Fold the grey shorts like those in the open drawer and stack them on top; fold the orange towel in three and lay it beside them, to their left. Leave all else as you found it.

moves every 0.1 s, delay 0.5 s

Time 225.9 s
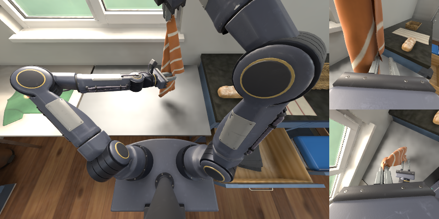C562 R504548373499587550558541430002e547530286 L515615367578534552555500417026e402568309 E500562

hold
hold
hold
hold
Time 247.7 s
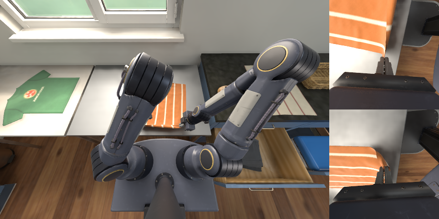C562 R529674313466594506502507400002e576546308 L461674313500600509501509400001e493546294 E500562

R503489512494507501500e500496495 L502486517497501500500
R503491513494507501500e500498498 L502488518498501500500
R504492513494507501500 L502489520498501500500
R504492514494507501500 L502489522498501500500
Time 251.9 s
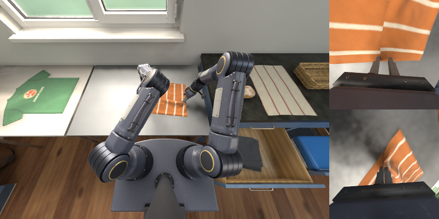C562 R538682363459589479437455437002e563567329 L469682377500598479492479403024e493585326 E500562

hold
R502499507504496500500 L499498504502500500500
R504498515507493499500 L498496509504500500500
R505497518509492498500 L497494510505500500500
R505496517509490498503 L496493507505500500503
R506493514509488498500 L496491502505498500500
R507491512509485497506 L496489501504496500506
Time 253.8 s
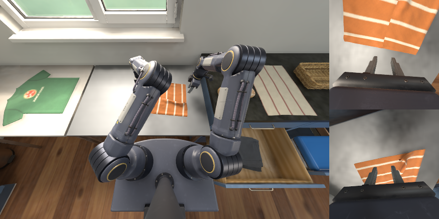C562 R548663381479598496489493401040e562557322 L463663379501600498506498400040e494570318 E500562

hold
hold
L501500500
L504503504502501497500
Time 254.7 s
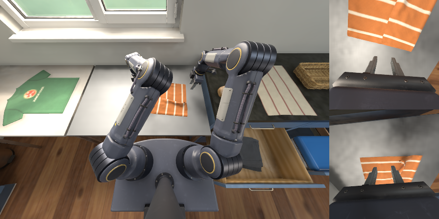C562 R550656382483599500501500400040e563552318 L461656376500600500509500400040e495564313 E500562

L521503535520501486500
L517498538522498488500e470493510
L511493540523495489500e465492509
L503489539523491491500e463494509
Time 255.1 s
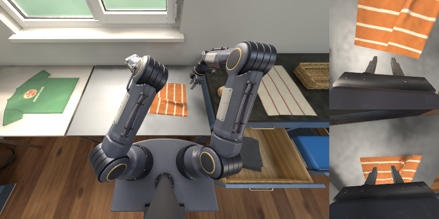C562 R550656382483599499501500400040e563552318 L467660383513599510504510401040e490563316 E500562

L493488534520487495500e463494506
L485487528515483497500e461494505
L478489520509481499500e460495503
L475493509503481501500e461495501
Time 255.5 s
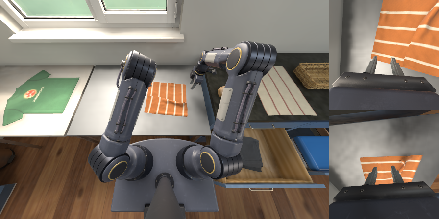C562 R550656382483599500501500400040e563552318 L476662398531588536507535407040e480561319 E500562

L474497499496482503500e460496499
L475500490490486505500e462497497
L474500486487491508500e465500497
L475501483484496509500e470502498
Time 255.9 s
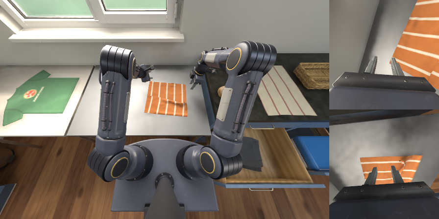C562 R550656382483599499501500400040e563552318 L474658413528571564526559424040e464558322 E500562

L473498483483499510500e474503498
L475497482483502509500e477504499
L479495481483505507500e480505499
L482493480483506505500
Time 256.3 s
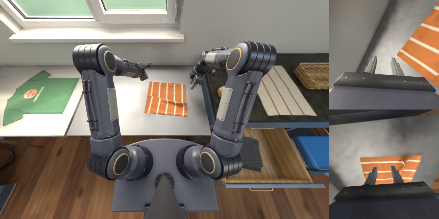C562 R550656382483599499501500400040e563552318 L463656414508574566542558430040e448556321 E500562

L486492479484506503500
L489491479485506501500
L492491481486507499500
L494491483488507498500
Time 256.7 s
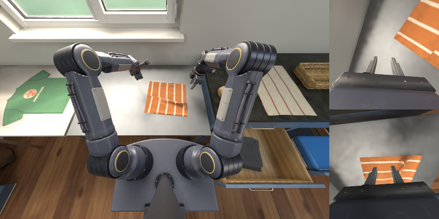C562 R550656382483599499501500400040e563552318 L452656407496588546537545418040e437556320 E500562

L496491486491505498500
L498492489494504499500
L498494491496503499500e493503500
L499497495497502499500
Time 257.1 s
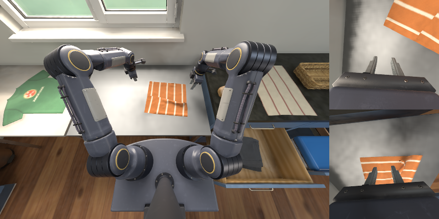C562 R550656382483599499501500400040e563552318 L446652399495597525527525407040e430557318 E500562

hold
hold
hold
hold
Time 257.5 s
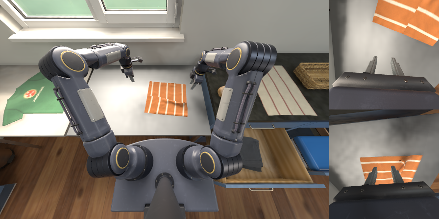C562 R550656382483599499501500400040e563552318 L444649393499599511520511403040e427557317 E500562

R498499494501493500500 L508501504501494499500
R495500490501486499497 L515503509501488499500
R495501489502484498500 L517504510501486499500
R495501489502484498500 L517503510501485498497
R495501488501483498500 L516504510501485498500
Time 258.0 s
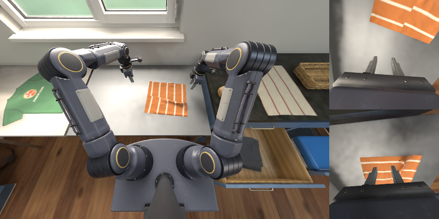C562 R550656382483599499501500400040e563552318 L444649392500600508518508402040e425558317 E500562

R495502489501483499500 L516504510501486498500
R496503490501484499500 L515504509501486498500
R496503491502484498500 L515504509502485498500
R496503491502484498500 L514505508502486498500
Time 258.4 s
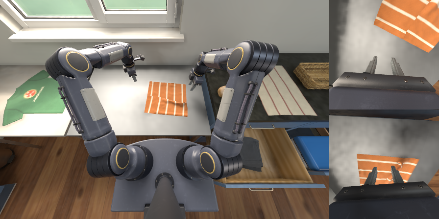C562 R549656379484599499517501401040e563551317 L449650395500600509531509405040e429560320 E500562

R496503491501484499497 L513504508501486498500
R496504491501483499500 L512505508501485498500
R497505492501484498500 L512505507501486498497
R497506492502484498500 L512505507501486498500
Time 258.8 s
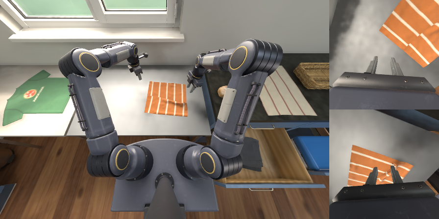C562 R547657375487599497541502409037e563550316 L455652400501599510552508415037e434563324 E500562

R497506493502483499500 L511504507501486499500
R497506493501483499500 L510505506501485499500
R497507493501484498500 L510506506501485498500
R497507493502484498500e502503503 L509506506501486498500
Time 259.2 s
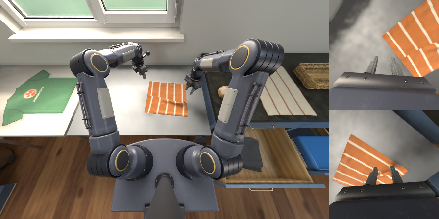C562 R545659371490599496562503421037e563549315 L461654404501599512569508428037e439565327 E500562

R497507493502484498497 L508505506502486498500
R499507494502483499500 L508505504502486498497
R499508495501484499500 L507505504501486498500
R499508495501484498500 L506506504501485498500
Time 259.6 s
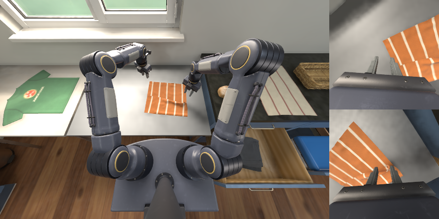C562 R544662369493600496579503439034e563550315 L466657407500599514583507445034e445568329 E500562

R498508496502484498500 L505507504501486498500
R498509496502483498500 L505505503501486498500
R499510496501484499500 L505506502501486498500
R499511497501491499500 L504506502501492499500
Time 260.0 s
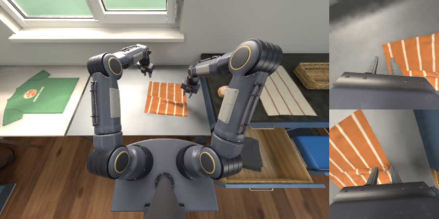C562 R543666366496600498592502460031e564550316 L470659410500599516593505464034e449571331 E500562

R499514497 L503506502
R498517496500500500500 L503506502500500500500
R499519496 L502507502
R500521497 L502507501
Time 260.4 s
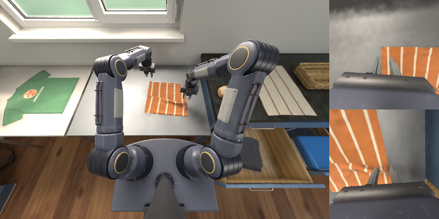C562 R542669365499600499598501481031e563552317 L472662412500599517598503482031e452574332 E500562

R500521498 L502507500
R500513499 L501504499
R500504499
L499499499
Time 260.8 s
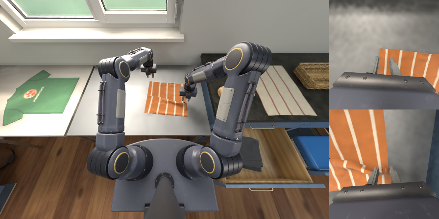C562 R542676364500600500600500492031e562555320 L474665413499599517600502492031e454576334 E500562

hold
R500499499500500500484
hold
hold
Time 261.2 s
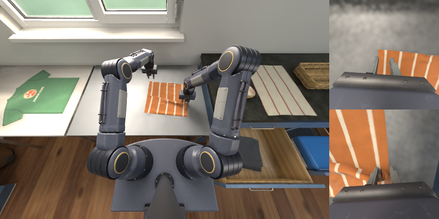C562 R542684363500600500600500492031e561559324 L475668414499599517600502492031e455579334 E500562

hold
hold
hold
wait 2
R500499499500500500492
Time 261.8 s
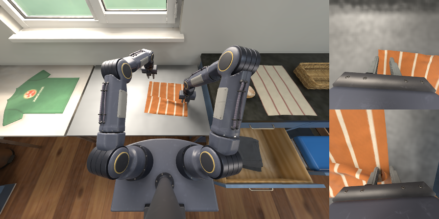C562 R542684363500600500600500492031e561560324 L474668414499599517600502492031e455579335 E500562

R500499499500500500492
R500499499500500500495
hold
hold
hold
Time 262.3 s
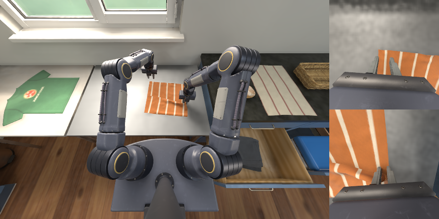C562 R542684363500600500600500492008e561560324 L474668414499599517600502492031e455579335 E500562

R500497503
R500494508
R501494510
R501496509
R501499508
R501502508
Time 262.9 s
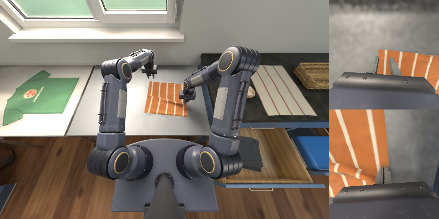C562 R542684363500600500600500492002e561559324 L474668414499599517600502492031e455579335 E500562

R501505509
R501507508
hold
R500501500
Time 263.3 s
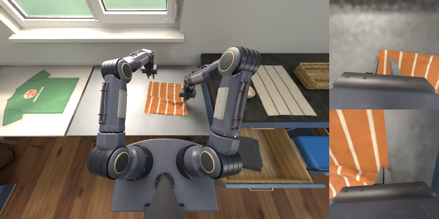C562 R542682367500600500600500492002e562560325 L474668414499599517600502492031e455579335 E500562

hold
hold
hold
R500491494
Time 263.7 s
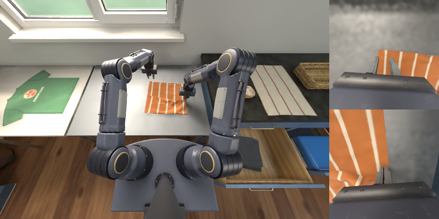C562 R542684370500600500600500492002e562563327 L474668414499599517600502492031e455579334 E500562

R499483488
R499480484
R499483484
R499488484
R499492484
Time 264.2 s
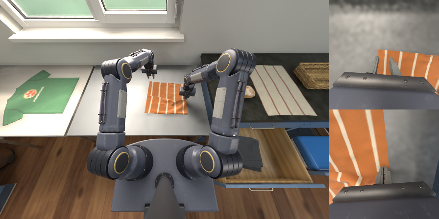C562 R543684371500600500600500492002e562564327 L474668414499599517600502492031e455579334 E500562

R499495484
R499498483
R499500482
R499501481
